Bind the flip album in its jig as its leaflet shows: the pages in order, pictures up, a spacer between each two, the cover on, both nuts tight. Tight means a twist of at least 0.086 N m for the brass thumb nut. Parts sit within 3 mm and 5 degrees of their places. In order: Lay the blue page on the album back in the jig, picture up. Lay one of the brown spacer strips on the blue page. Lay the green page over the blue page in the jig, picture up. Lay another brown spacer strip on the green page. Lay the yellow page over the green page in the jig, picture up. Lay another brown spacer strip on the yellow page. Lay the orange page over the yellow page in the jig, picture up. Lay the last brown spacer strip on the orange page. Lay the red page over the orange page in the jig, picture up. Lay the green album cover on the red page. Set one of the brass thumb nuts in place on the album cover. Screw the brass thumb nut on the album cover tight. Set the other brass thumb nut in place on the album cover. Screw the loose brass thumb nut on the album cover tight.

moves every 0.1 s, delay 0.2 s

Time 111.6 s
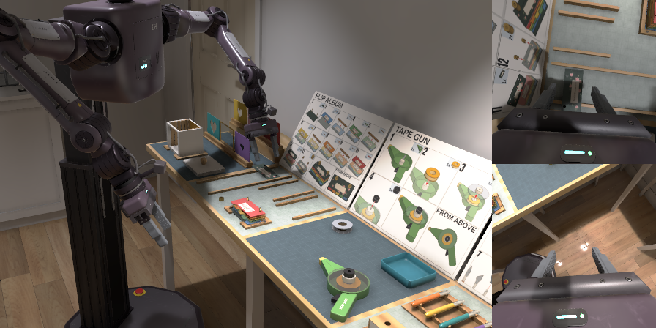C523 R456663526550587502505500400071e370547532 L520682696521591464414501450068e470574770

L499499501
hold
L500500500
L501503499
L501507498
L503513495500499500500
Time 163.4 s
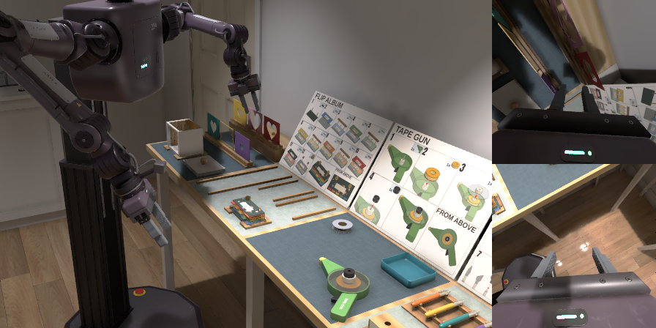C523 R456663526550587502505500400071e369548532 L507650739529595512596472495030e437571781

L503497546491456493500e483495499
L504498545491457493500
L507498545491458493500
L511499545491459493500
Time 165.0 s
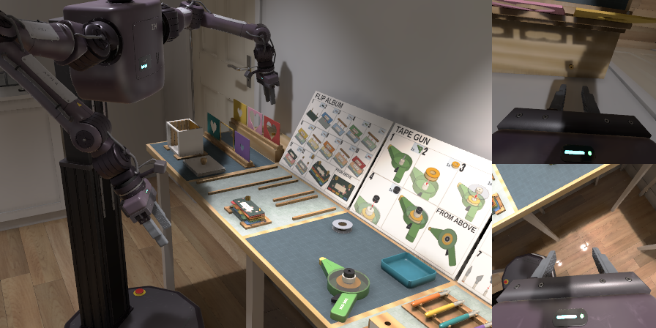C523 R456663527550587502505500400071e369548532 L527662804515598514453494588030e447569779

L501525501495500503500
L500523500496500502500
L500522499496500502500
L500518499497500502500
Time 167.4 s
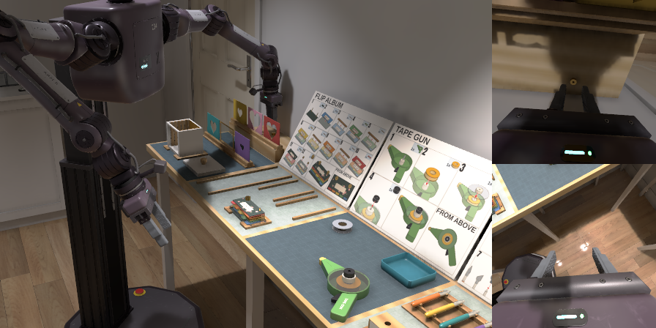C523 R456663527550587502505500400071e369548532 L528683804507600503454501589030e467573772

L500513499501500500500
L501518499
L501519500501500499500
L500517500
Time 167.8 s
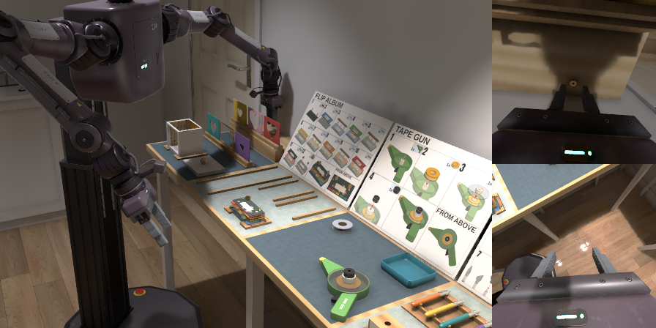C523 R456663527550587502505500400071e369548532 L528686805507600503454501589030e469574771

L499512500
L499508500
L499504499
L499502499
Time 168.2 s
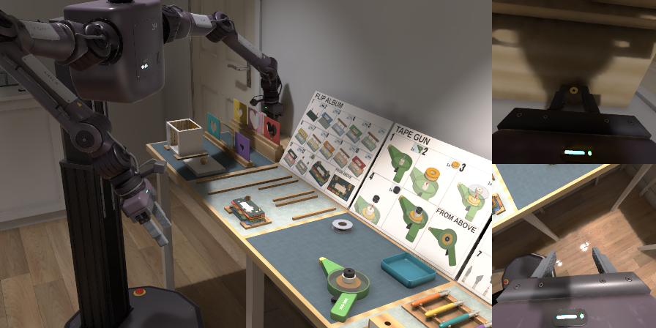C523 R456663527550587502505500400071e369548532 L529695804507600504454500589030e473578768

L499500500
hold
L499498500500500500483
L499499500
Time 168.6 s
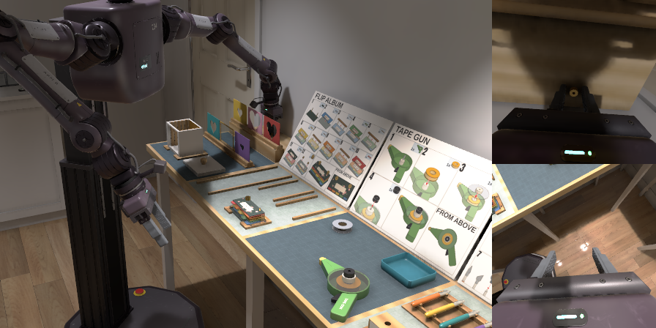C523 R456663527550587502505500400071e369548532 L529696804507600504454500589030e473580767

hold
hold
hold
hold
hold
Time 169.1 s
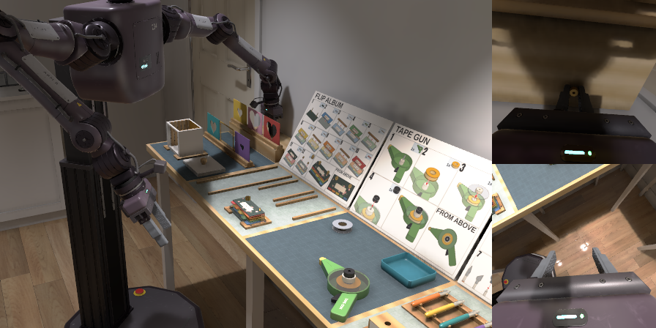C523 R456663527550587502505500400071e369548532 L529696804507600504454500589016e473580767

L499497500
L499494500
L498489500
L496485500
L496481501
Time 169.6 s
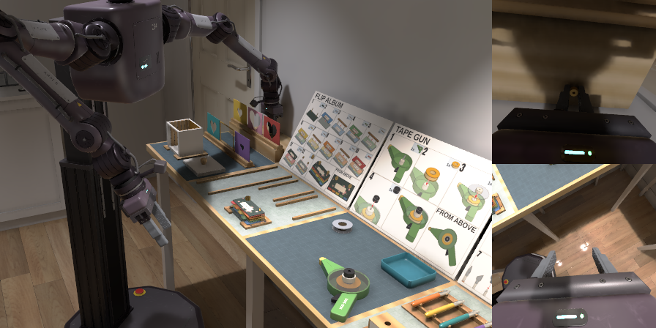C523 R456663527550587502505500400071e369548532 L529695805507600504454500589015e473579768

L496479501
L496483501
L497489501
L498494500
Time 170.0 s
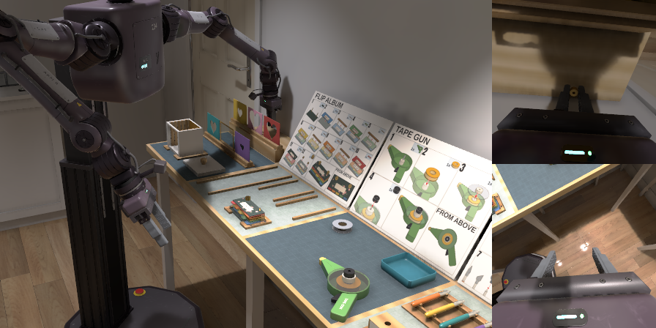C523 R456663527550587502505500400071e369548532 L528687805508600504454500589015e468575771

hold
hold
hold
L499495500501500500500
L499489500502500499500
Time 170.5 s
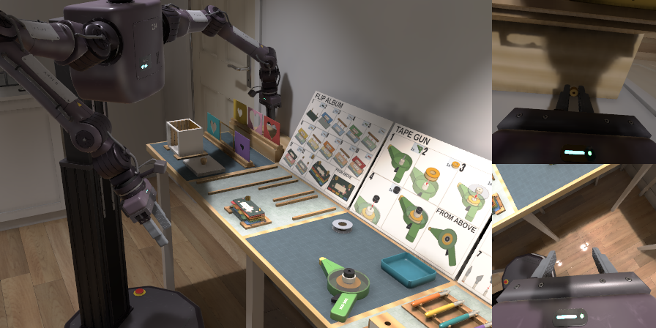C523 R456663527550587502505500400071e369548532 L527685805507600504454500589015e467573772

L499482500502500499500
L498475500503500498500
L498469499505500497500
L496466498505500497500
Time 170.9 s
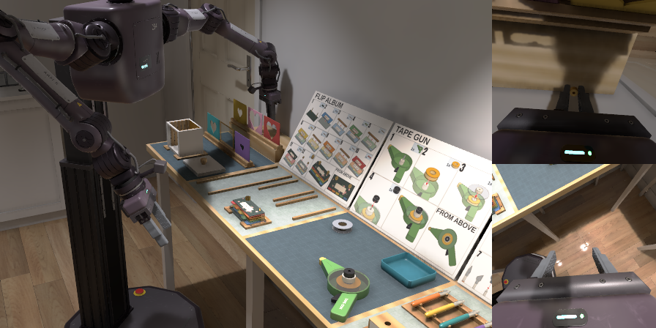C523 R456663527550587502505500400071e369548532 L527679805508599507454498589015e464572774

L495463495505501496500
L494461492506502495500e466500508
L492462489506502495500e466503506
L490466484506503495500e468504504
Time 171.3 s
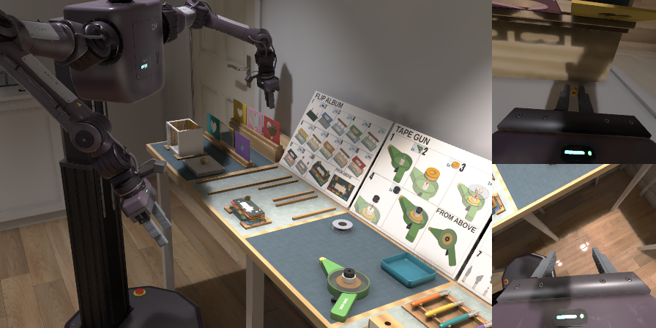C523 R456663527550587502505500400071e369548532 L526664804514598515455493589015e451568779

L487475475505505496500
L484484465504506498500
L482490457502508499500
L481495452501509500500
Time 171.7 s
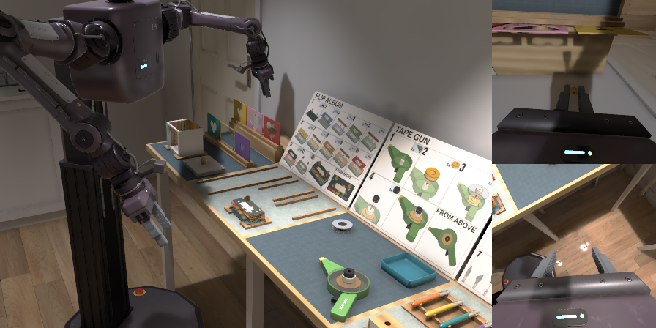C523 R456663527550587502505500400071e369548532 L521651795522595522459488591015e435569781

L481498450501509500500e488501499
L483499449501509500500e493502500
L487501448500511500500e500502500
L492503448499512500500
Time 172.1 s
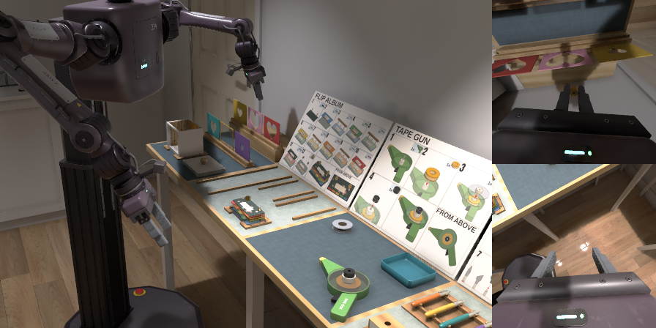C523 R456663526550587502505500400071e369548532 L513649774526594522472486595015e427569781

L496505447499513501500
L498506446499513501500
L499506446498513501500
L499506447498514501500
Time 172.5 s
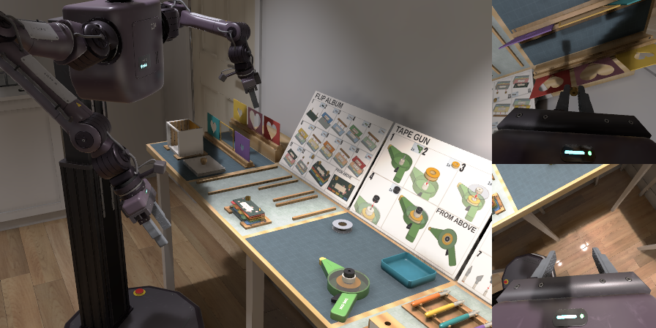C523 R456663526550587502505500400071e369548532 L510650750529594516490486599015e431569781

L499506447498513501500
L499507447498512501500
L500508446498512501500
L500509446498512501500
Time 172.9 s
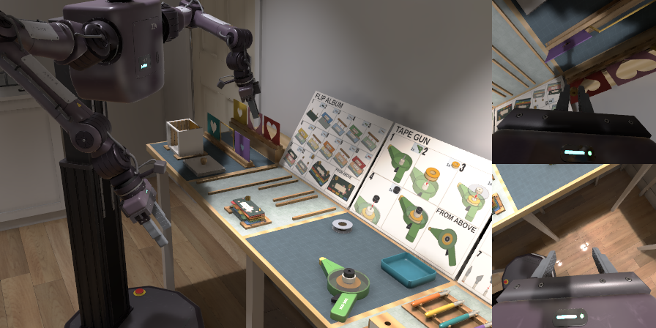C523 R456663526550587502505500400071e369548532 L510653726530595508510488599015e446568779

L500510447497511502500
L500510447497510502500e550502473
L501509447497510502500e548500466
L501509448497510502500
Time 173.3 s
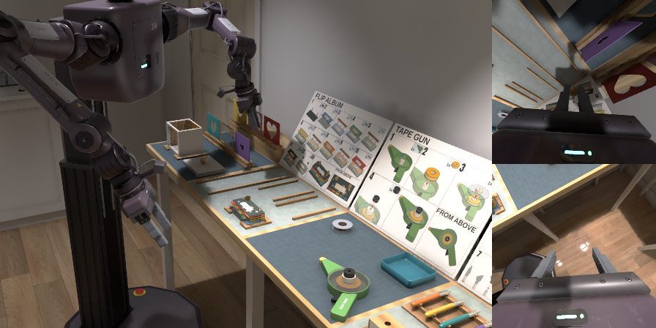C523 R456663526550587502505500400071e369548532 L510658702528596500527492596015e469569771

L500510447497509502500
L500510447498509502500
L501509448499507502500
L500510448499505502500e529508449
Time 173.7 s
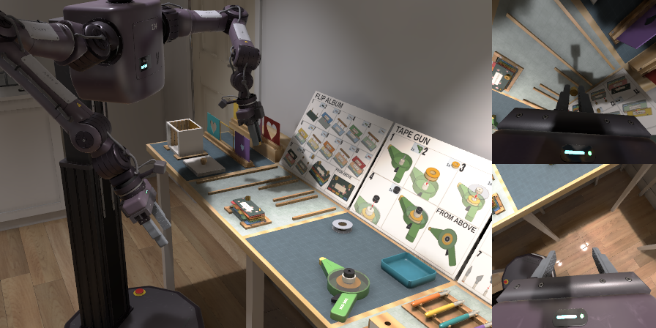C523 R456663526550587502505500400071e369548532 L511663678524597493541496591015e488570755

L500510448500503503500e526506448
L500510449500501504500e520507446
L500509448501501504500
L500509448501501504500
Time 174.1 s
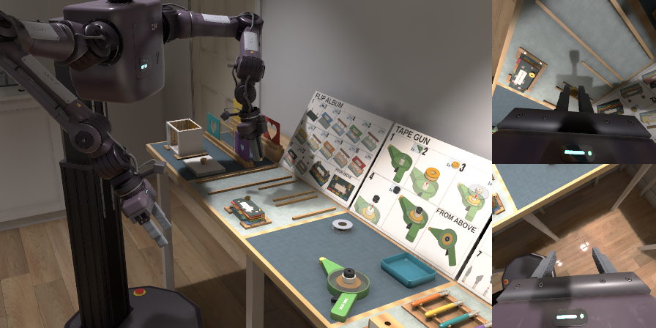C523 R456663526550587502505500400071e369548532 L512668654519598491547499588015e502574733

L500509449500501503500
L500510450501501503500
L499510453501501504500e496506446
L499511457501501503500
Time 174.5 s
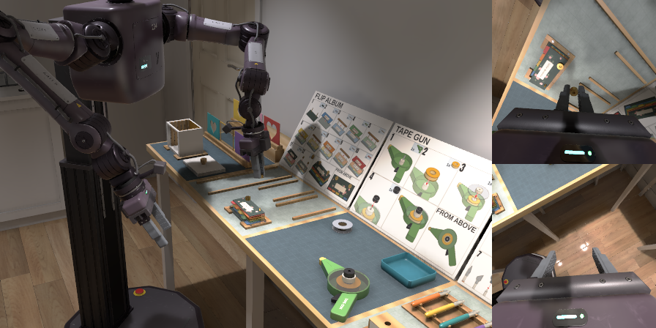C523 R456664526550587502505500400071e369548532 L512672631514599493549500587015e506579708

L501512466501500502500
L500514476501500502500
L500514487
L499512494500500500500
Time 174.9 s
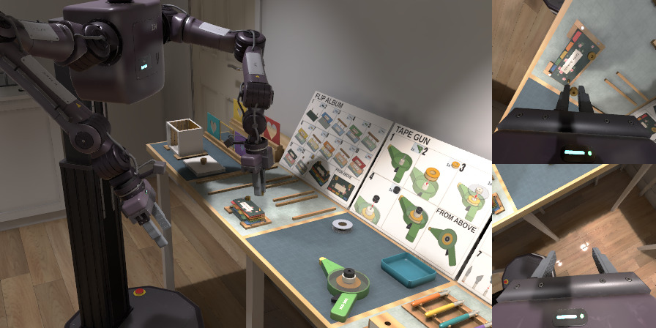C523 R456664526550587503505500400071e369548532 L512678612508600495549500587015e503582687

L499508499500500500500
L499503501
L500500501
hold
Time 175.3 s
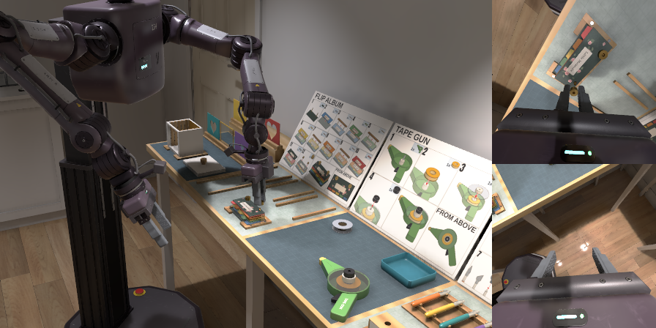C523 R456663526550587502505500400071e369548532 L512683609507600496549500587015e500585680

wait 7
L500500503
hold
hold
hold
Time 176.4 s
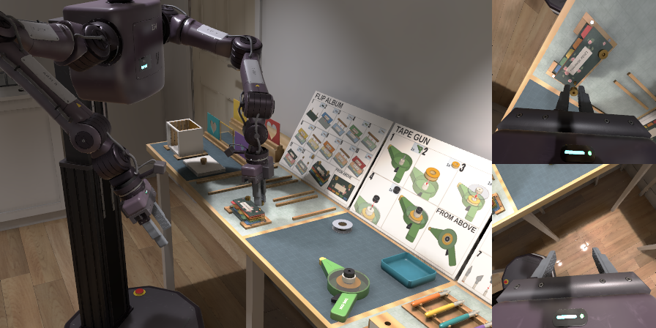C523 R456663526550587502505500400071e369548532 L512683610508600496549500587015e500585681

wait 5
L498499502
L497500503
L497503503
L497505503
L497505502
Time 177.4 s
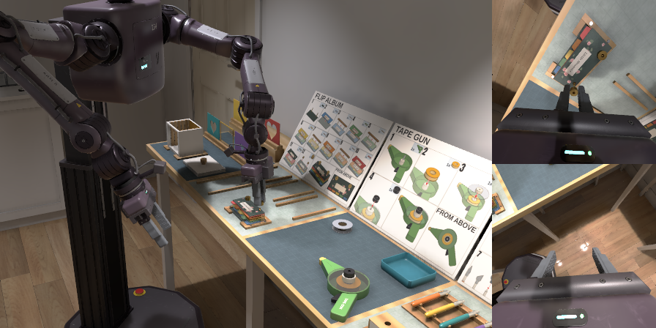C523 R456663526550587502505500400071e369548532 L512683610508600496549500587015e501586681

L498505502
L499504501
L500504501
hold
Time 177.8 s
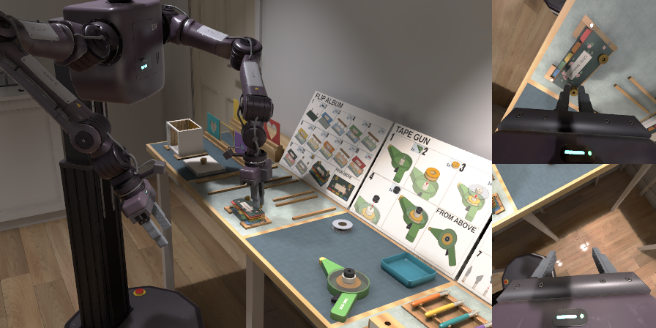C523 R456663526550587502505500400071e369548532 L511686611508600496549500587015e500587681

L499501501
hold
L499500502
hold
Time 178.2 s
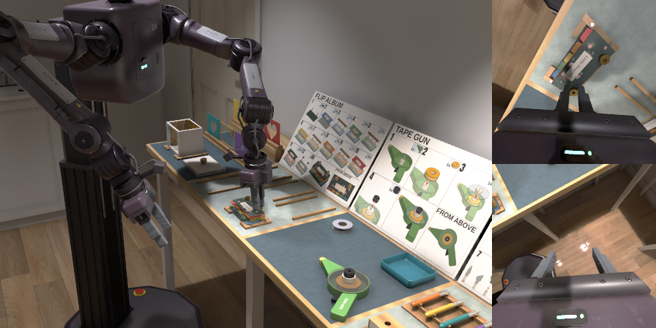C523 R456663526550587502505500400071e369548532 L511687610508600496549500587015e500588681

hold
L500499502500524500500
L500499502500549500500e504484498
L501499502500557500500
L501499502500558500500
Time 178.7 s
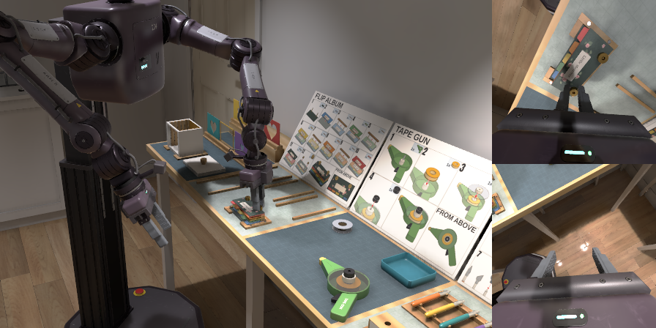C523 R456663526550587503505500400071e369548532 L511687611507600495562500579015e500587682

L501499501500558500500e499482491
L501499501500557500500
L501499501500557499500
L501499501500558499500e494486481
